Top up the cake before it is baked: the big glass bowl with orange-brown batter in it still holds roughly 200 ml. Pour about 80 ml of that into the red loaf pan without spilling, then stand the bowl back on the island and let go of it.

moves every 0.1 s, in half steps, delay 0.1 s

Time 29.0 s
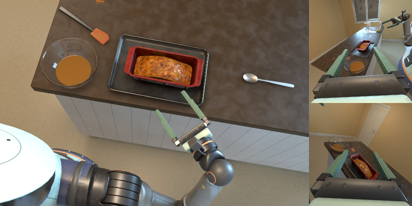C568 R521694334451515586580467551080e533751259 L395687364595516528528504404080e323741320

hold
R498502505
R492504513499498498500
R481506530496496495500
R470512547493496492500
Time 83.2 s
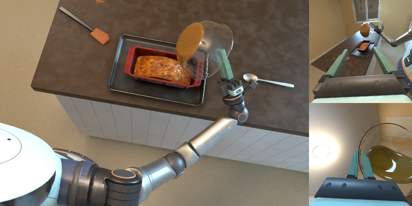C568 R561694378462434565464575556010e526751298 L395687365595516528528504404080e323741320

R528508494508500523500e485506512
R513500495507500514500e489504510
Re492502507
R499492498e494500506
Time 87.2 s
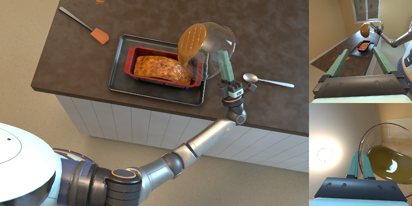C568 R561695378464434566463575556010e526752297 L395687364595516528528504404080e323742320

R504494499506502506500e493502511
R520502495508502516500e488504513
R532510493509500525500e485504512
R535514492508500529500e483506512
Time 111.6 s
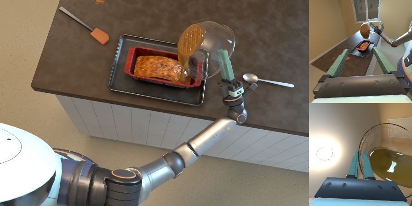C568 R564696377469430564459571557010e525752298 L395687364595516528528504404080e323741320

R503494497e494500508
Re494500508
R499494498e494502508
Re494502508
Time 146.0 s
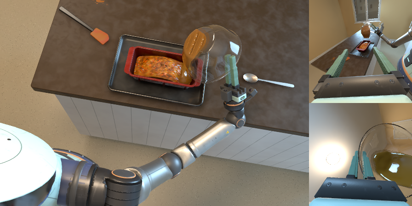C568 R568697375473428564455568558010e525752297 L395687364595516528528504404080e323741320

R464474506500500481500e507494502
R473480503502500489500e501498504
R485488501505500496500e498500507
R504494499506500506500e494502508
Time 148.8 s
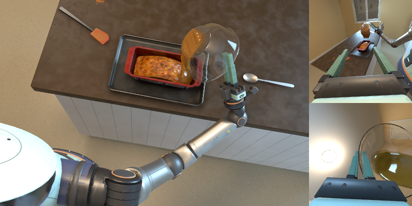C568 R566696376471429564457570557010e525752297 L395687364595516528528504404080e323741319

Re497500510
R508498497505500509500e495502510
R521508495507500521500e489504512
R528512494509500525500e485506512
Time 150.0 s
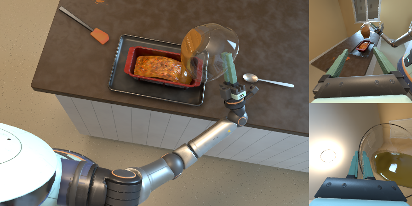C568 R564695376466432565461573556010e527752297 L395687364595516528528504404080e323741320

R484486502504500494500e500498506
R499492498506500504500e494500508
R518500496505500515500e489504510
R530510494509500525500e485506512
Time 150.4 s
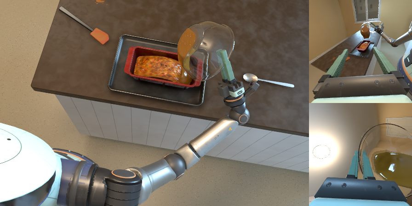C568 R562694376463434565464575556010e527751297 L395687364595516528528504404080e323741320

R535514492510500528500e483508512
R535516492508500529500e481508513
R530512494507500525500e483506512
R520508495507500519500e486504509
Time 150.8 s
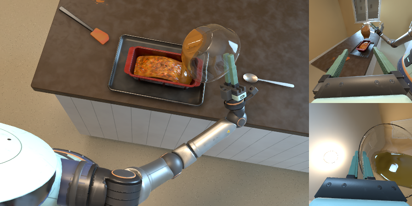C568 R569698375475426563452566558010e524753298 L395687364595516528528504404080e323741320

R508498497e492502507
R490488501504500499500e498500505
R475478502502500489500e503498503
R468472505500500483500e505496502
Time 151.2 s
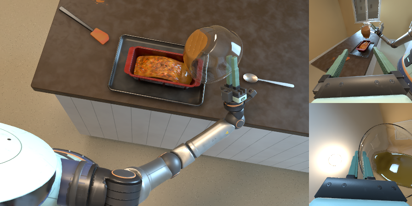C568 R570698375476426563451565558010e524753298 L395687364595516528528504404080e323741320

R462472505499500479500e507494502
R463474504500500481500e508494504
R472480504502500487500e504496505
R484486503504500494500e500498506
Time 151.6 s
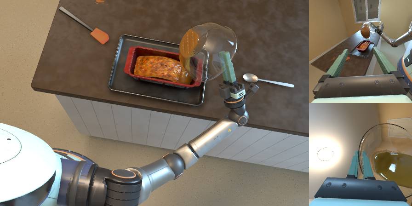C568 R562694376464434565463575556010e527751297 L395687364595516528528504404080e323741319

R499492498506500504500e496502508
R517500494505500515500e491504510
R530508494508500523500e485506512
R536514494510502528500e481506513
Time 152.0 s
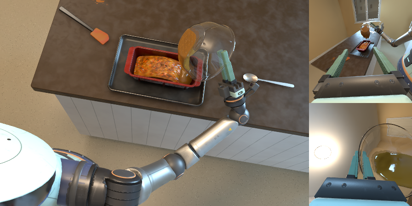C568 R564694376466432565461573556010e526752297 L395687364595516528528504404080e323741320

R535516492508500529500e481508511
R529512492507500525500e482506510
R520508495507500519500e487504511
R506498498e493502509
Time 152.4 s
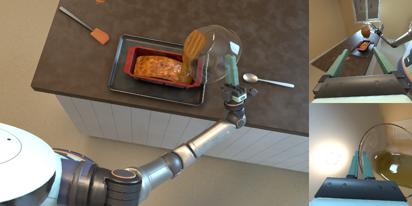C568 R571699375478425563450564559010e524753298 L395687364595516528528504404080e323741320

R490488501504500499500e498500505
R477478502502500489500e504498505
R468472505500500483500e508496504
R464470506500500481500e507496502
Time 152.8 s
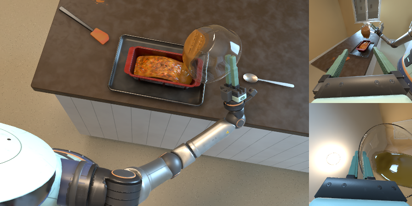C568 R568697375473428563454568558010e525752298 L395687364595516528528504404080e323741320

R463474504500500481500e507496502
R472480504501500485500e503496503
R484486502e500498506
R499492498506500504500e494500508
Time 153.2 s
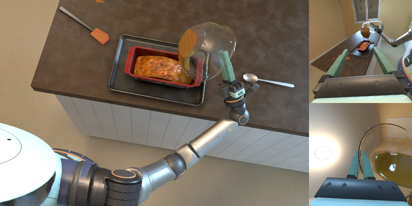C568 R561693377462435566465576555010e527751297 L395687364595516528528504404080e323741320

R516502497507500514500e491504510
R530508494508500523500e485506512
R535514492508500529500e481508513
R535514492508500529500e481506511
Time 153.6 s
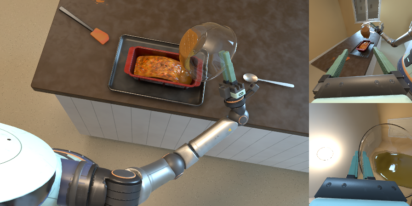C568 R566696376469430564458571557010e525752298 L395687364595516528528504404080e323741320

R530514494507500527500e482506510
R520508495507500519500e486504509
Re493502509
R492486501504500499500e498500507
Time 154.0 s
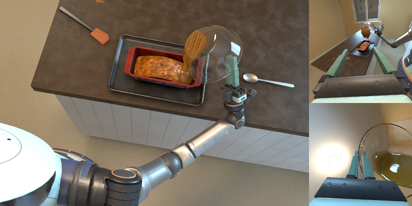C568 R571699375479425563449563558010e524753298 L395687364595516528528504404080e323741319

R478476504502500489500e503498503
R468472505500500483500e507496502
R462472505499500479500e507494502
R463476504502502480500e505496502
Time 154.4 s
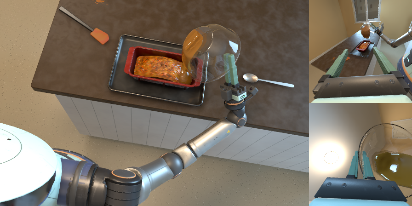C568 R566696376470430564457570557010e526752297 L395687364595516528528504404080e323741320

R470478504504502486500e505498502
R484486502502500495500e500498506
R499492498504500505500e494500508
R517500494505500515500e491504510
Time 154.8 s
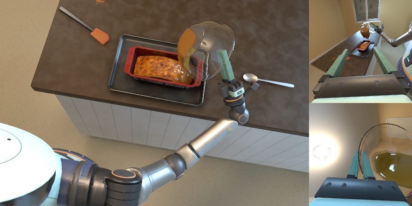C568 R561693377462435566466576556010e527751297 L395687365595516528528504404080e323741319

R530510494509500525500e486506514
R526508495508500523500e488504513
R512502498e491504510
Re496502508
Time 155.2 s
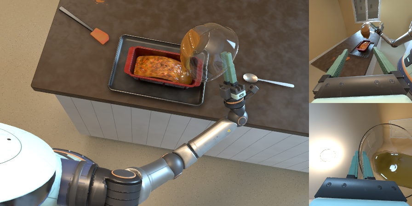C568 R566696376470429564457570557010e525752297 L395687365595516528528504404080e323741320

Re496500508
R499492498e496500508
Re494500508
Re494500508
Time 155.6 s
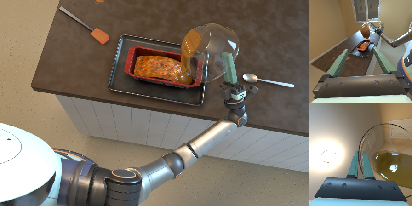C568 R566696376470429564457570557010e525752297 L395687364595516528528504404080e323741320

Re494500508
Re496500508
Re496502508
Re496502508
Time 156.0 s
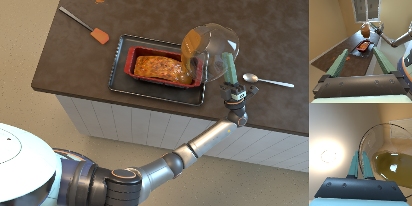C568 R566696376470429564457570557010e525752297 L395687364595516528528504404080e323741319

Re496502508
Re496502508
Re496502508
Re496502508
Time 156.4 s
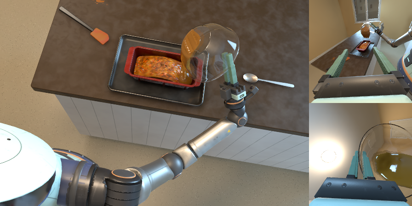C568 R566696376470429564457570557010e525752297 L395687364595516528528504404080e323741319

R504496499505500509500e493504509
R518506496507500519500e488506513
R530512494509500525500e485504512
R525510493507500521500e487502511
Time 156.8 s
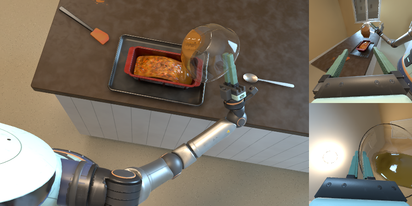C568 R569698375475427563452566558010e524753298 L395687364595516528528504404080e323741320

R511502496507500513500e491502510
R494492500503500501500e496502506
R480480503501500491500e501498504
R470472504500500483500e507496502
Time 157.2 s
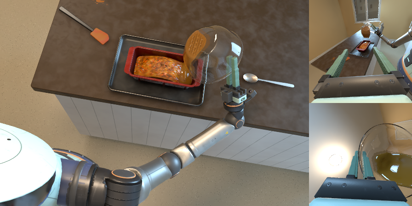C568 R570699375477426563451565558010e524753298 L395687365595516528528504404080e323741320

R462470505501500478500e510494503
R460472506501500478500e507496502
R466476506500500483500e505496502
R480484503502500493500e501498504
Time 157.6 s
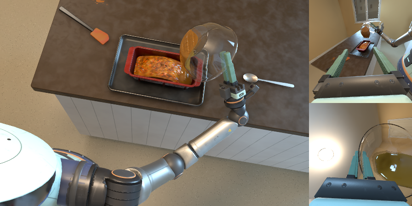C568 R562694376464433565464575556010e527751297 L395687364595516528528504404080e323741320

R496490499e496500508
R513500495507500513500e491504510
R527506493508500523500e485506512
R535514492508500529500e481506513
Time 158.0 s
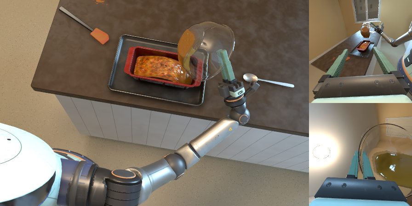C568 R563694376464433565463574556010e526752297 L395687364595516528528504404080e323741320

R538516493509502531500e482508515
R533516492510502528500e483508512
R525512493508500523500e487506511
R511502496e493502509
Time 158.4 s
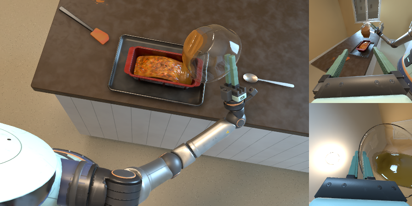C568 R570699375478425563451564559010e524753298 L395687365595516528528504404080e323741320

R496492499503500503500e499500509
R480480503501500491500e502496506
R468472505500500483500e508494504
R460468506501500478500e510494503
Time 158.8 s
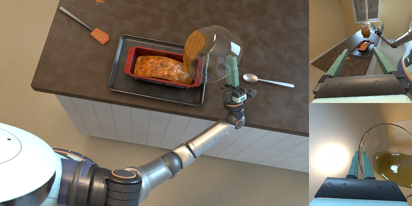C568 R569698375474427564453567558010e525752298 L395687365595516528528504404080e323741319

R460470506501500478500e509496501
R468476505500500483500e507496502
R478484504501500491500e504498505
R494492500504500501500e496500508
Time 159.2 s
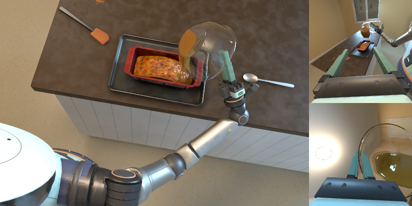C568 R561693377462435566466576555010e527751297 L395687364595516528528504404080e323741320

R511500496507500513500e491502510
R527506493508500523500e485506512
R537512491508500529500e483508512
R540516492509500531500e481508513
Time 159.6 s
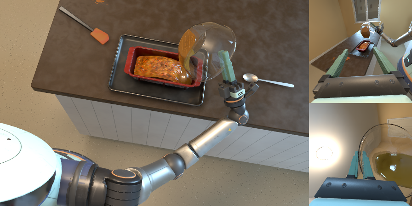C568 R565695376468431564459572557010e526752297 L395687364595516528528504404080e323741320

R535516492510502528500e481506513
R523512494507500521500e485504512
R511502496505500513500e491502510
R494490500503500501500e498502505
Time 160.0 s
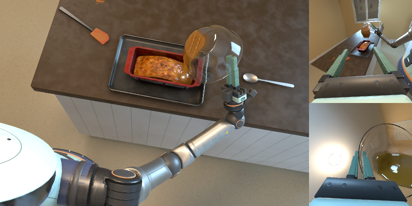C568 R571700375479425562449563559010e523753298 L395687364595516528528504404080e323741320

R480480503503500490500e501498504
R468472505500500483500e508496504
R462468507501500478500e509494501
R460472506501500478500e509494501
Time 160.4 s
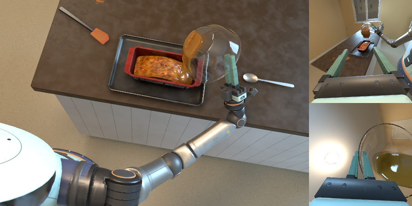C568 R567696376471429564457570557010e526752297 L395687364595516528528504404080e323741320

R466476506500500483500e505496502
R480484503501500491500e499498504
R494490500504500501500e496500508
R511498496507500513500e491504510
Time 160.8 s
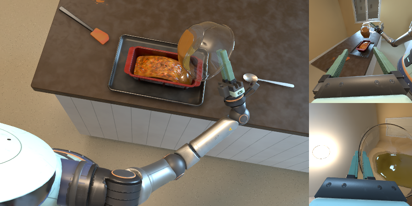C568 R561693377461435566466576555010e527751297 L395687364595516528528504404080e323741320

R527508493508500523500e484506510
R537514491508500529500e481508511
R538516493509500531500e481508513
R533516492510500528500e483506512
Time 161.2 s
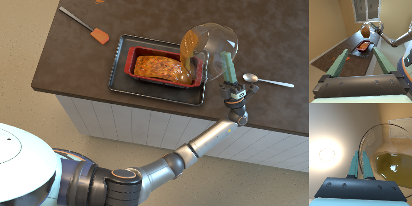C568 R567696375471429564456569557010e525753298 L395687364595516528528504404080e323742320

R523512494508500523500e485504512
R511502496e490504508
R496490499503500501500e496500506
R480478503501500491500e504498505
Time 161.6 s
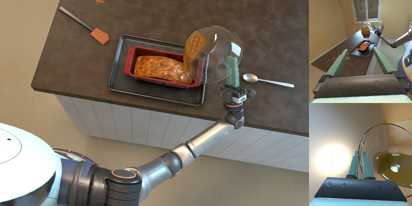C568 R571700375479425562449563559010e524753298 L395687364595516528528504404080e323741320

R470472504500502483500e508496504
R462472507501502478500e507496502
R460472506501500478500e510494503
R465476504500500483500e506496504
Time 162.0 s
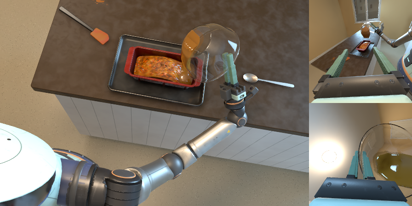C568 R565695376467431565461572557010e526752297 L395687364595516528528504404080e323741320

R477482502501500491500e502498506
R496490499504500501500e498498507
R512498498507500513500e494502508
R528508494508500523500e487506511
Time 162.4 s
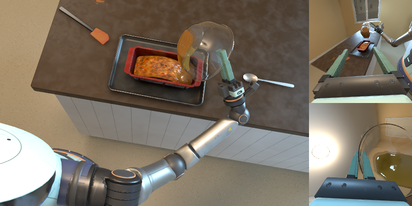C568 R561693377462434566466576556010e527751297 L395687364595516528528504404080e323741320

R532512493509500525500e483506512
R517504494506500517500e489504512
R503496497e492502507
Re496500506
